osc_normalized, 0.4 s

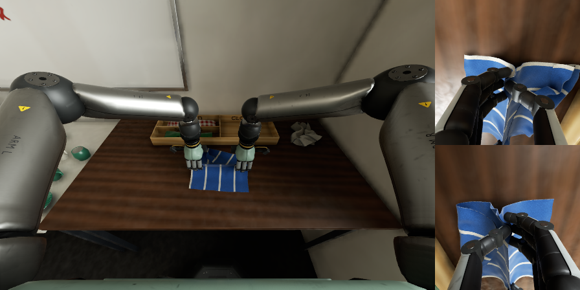R 534 -112 64, 1 1 -100, -100 2 -1, 0, tips 0 -4 142, 23 4 144, 0 13 147, -23 5 144. L 542 97 61, 2 -1 -100, 100 -3 2, 0, tips 0 5 142, 23 -3 144, 0 -12 147, -23 -5 144. Base. Head 0 46. Camera 136 0 616, 69 0 -72, 0 -100 0

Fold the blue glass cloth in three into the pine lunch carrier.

[0.022, -0.024, 0.289, 0.003, -0.044, 0.001, 1.00, 0.000, 0.000, 0.000, 0.000, 0.000, 0.000, 0.000, -0.006, 0.002, 0.000, 0.000, 0.000, 0.021, -0.021, 0.288, -0.001, -0.051, 0.009, 1.00, 0.000, -0.008, -0.002, 0.000, 0.011, 0.001, 0.000, 0.000, 0.000, 0.000, 0.000, 0.000, 0.000, 0.000, 0.000, 0.000, 0.000]
